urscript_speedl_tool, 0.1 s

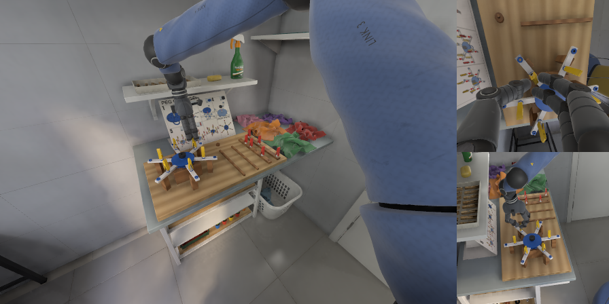R -172 350 621, 12 99 -6, 38 -10 -92, 6, tips 0 -15 175, 15 19 178, -15 8 175. Base. Head -10 35. Camera 516, 0 58 82, 100 0 0

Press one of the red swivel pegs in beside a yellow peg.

speedl(in_tool([0.087, 0.000, -0.147, 0.01, -0.01, 0.09]), a=5)
rq_move(236)
set_thumb([0.000, 0.000, 0.000])
set_index([0.000, 0.000, 0.000])
set_middle([0.000, 0.010, 0.012])
set_base([0.000, 0.000, 0.00])
set_head([0.00, 0.00])
